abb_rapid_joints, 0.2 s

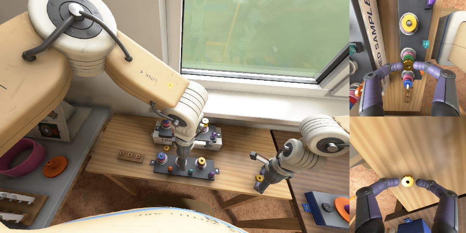R joints 92 43 -128 121 -57 -18 -167, 279 -298 4, -1 0 -100, 86 -51 0, 33, tips 0 -25 130, 0 24 130. L joints 107 -17 -124 95 -51 11 -156, 305 7 70, 1 1 -100, -100 -5 -1, 18, tips 0 19 130, 0 -16 131. Torso joints 462. Base. Camera 99 8 583, 61 8 -79, 12 -99 0
T_ROB_R: MoveAbsJ [92.3,43.2,-127.6,121.3,-56.9,-17.9,-166.9], vmax, fine, tool0;
T_ROB_R: g_MoveTo 32.7;
T_ROB_R: Set_thumb [0.0,-25.2,129.6];
T_ROB_R: Set_index [0.0,24.1,130.3];
T_ROB_L: MoveAbsJ [107.4,-17.0,-123.8,94.9,-51.2,11.3,-155.7], vmax, fine, tool0;
T_ROB_L: g_MoveTo 18.3;
T_ROB_L: Set_thumb [0.0,18.9,130.1];
T_ROB_L: Set_index [0.0,-16.0,130.9];
Set_torso [461.7];
Set_base [0.0,0.0,0.0];

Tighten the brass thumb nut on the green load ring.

T_ROB_R: MoveAbsJ [92.4,43.2,-127.6,121.3,-57.0,-17.9,-166.8], vmax, fine, tool0;
T_ROB_R: g_MoveTo 33.0;
T_ROB_R: Set_thumb [0.0,-26.0,129.6];
T_ROB_R: Set_index [0.0,24.2,130.2];
T_ROB_L: MoveAbsJ [105.0,-15.9,-121.1,94.0,-54.8,9.8,-139.3], vmax, fine, tool0;
T_ROB_L: g_MoveTo 22.2;
T_ROB_L: Set_thumb [0.0,22.0,130.1];
T_ROB_L: Set_index [0.0,-19.0,130.9];
Set_base [-0.1,0.1,0.0];
